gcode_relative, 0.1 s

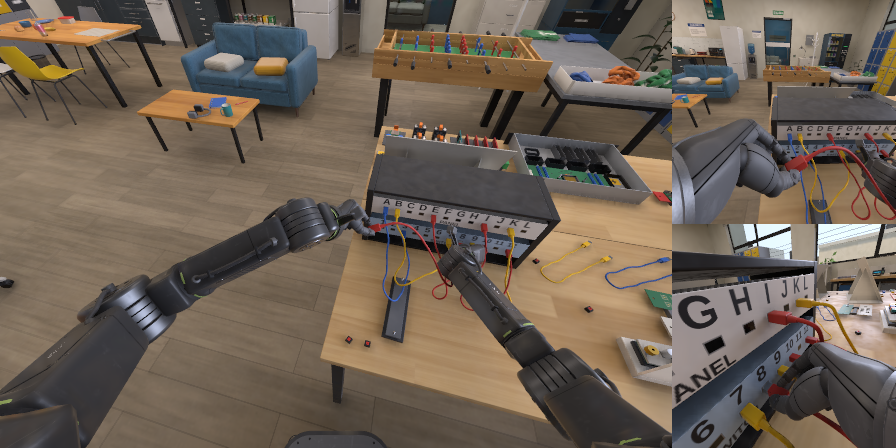R 619 -385 92, 72 0 -69, 0 -100 0, 3, tips 13 28 104, 13 50 105, 6 37 52, -9 36 47, -18 35 43. L 507 -72 309, 2 -67 -74, -100 -3 0, 3, tips 15 -27 104, 14 -49 105, 6 -38 53, -8 -35 47, -18 -35 43. Base. Head 0 48. Camera 131 -1 742, 67 0 -75, 0 -100 0

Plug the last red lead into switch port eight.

T1 G91 G1 X0.6 Y0.3 Z-0.1 A0.0 B0.0 C0.0 S0.0
T1 M100 (thumb) 0.0 3.0 -1.5
T1 M100 (index) 0.5 -3.1 -2.0
T2 G91 G1 X0.0 Y0.0 Z0.0 A0.0 B0.0 C0.0 S0.0
